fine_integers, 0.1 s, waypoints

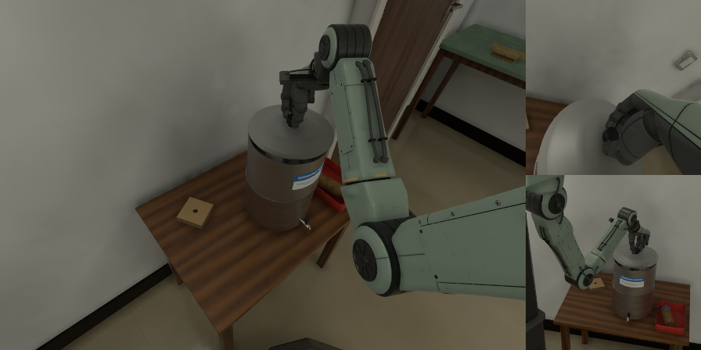R 649 3 1006, -1 0 -100, 100 -2 -1, 23, tips 19 35 149, 31 76 150, 9 77 150, -14 52 68. Base. Camera 101 247 1434, 64 -21 -74, -23 -97 7
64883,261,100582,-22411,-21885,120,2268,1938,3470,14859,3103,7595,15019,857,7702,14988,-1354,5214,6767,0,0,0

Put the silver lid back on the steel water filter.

64878,330,100521,-22401,-22041,63,769,2432,7345,13260,2745,5489,14222,748,5812,14175,-1353,5222,6769,-3,0,8
